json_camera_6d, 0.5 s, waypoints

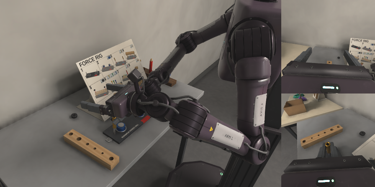R -111 111 890, -76 65 -11, -52 -50 69, 15. L -128 6 643, -87 -14 47, 48 -45 75, 110. Base. Camera 684, 5 -83 -55
{"right": {"position": [-0.111, 0.111, 0.890], "rotation": [-0.394, -0.582, -0.711, -0.522, -0.495, 0.694], "gripper": 0.015}, "left": {"position": [-0.128, 0.006, 0.643], "rotation": [-0.103, -0.881, -0.461, 0.480, -0.450, 0.753], "gripper": 0.110}, "base": [0.000, 0.000, 0.000]}

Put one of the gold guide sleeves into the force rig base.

{"right": {"position": [-0.110, 0.121, 0.897], "rotation": [-0.395, -0.580, -0.712, -0.522, -0.496, 0.694], "gripper": 0.000}, "left": {"position": [-0.128, 0.005, 0.643], "rotation": [-0.102, -0.882, -0.460, 0.480, -0.449, 0.754], "gripper": 0.110}, "base": [0.000, 0.000, 0.000]}
